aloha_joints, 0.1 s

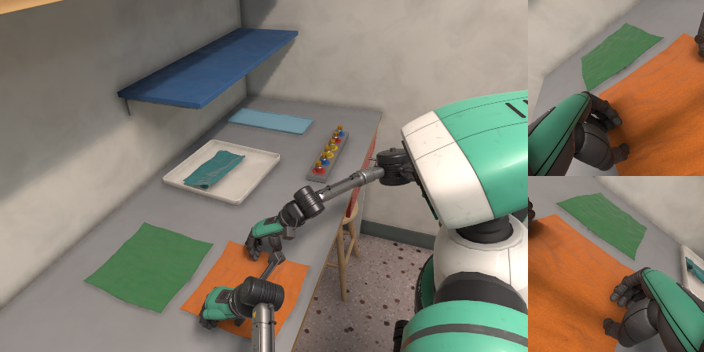R joints 67 51 -64 123 37 -75 65, 525 -109 15, 3 11 -99, 100 5 4, 27, tips 15 27 124, 21 69 125, 4 69 125, -13 71 122, -28 72 109. L joints 68 48 -65 122 35 -76 66, 526 89 16, 5 -11 -99, -100 7 -5, 30, tips 15 -26 124, 21 -70 126, 4 -72 126, -13 -70 122, -27 -72 110. Torso joints 151. Base. Camera 212 526 760, 35 -75 -56, -92 -40 -5
[1.187, 0.843, -1.133, 2.131, 0.609, -1.323, 1.152, 0.31, 0.015, -0.026, 0.124, 0.021, -0.070, 0.126, 0.004, -0.072, 0.126, -0.013, -0.070, 0.122, -0.027, -0.072, 0.110, 1.174, 0.899, -1.112, 2.141, 0.646, -1.304, 1.141, 0.28, 0.015, 0.027, 0.124, 0.021, 0.069, 0.125, 0.004, 0.069, 0.125, -0.013, 0.071, 0.122, -0.028, 0.072, 0.109, 0.151, 0.000, 0.000, 0.000]

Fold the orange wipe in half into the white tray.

[1.188, 0.839, -1.133, 2.120, 0.626, -1.324, 1.146, 0.41, 0.014, -0.016, 0.125, 0.021, -0.069, 0.125, 0.004, -0.070, 0.126, -0.013, -0.070, 0.122, -0.027, -0.072, 0.110, 1.180, 0.890, -1.111, 2.127, 0.669, -1.314, 1.129, 0.34, 0.014, 0.022, 0.125, 0.021, 0.070, 0.125, 0.004, 0.070, 0.126, -0.013, 0.071, 0.122, -0.028, 0.073, 0.109, 0.151, 0.000, 0.000, 0.000]
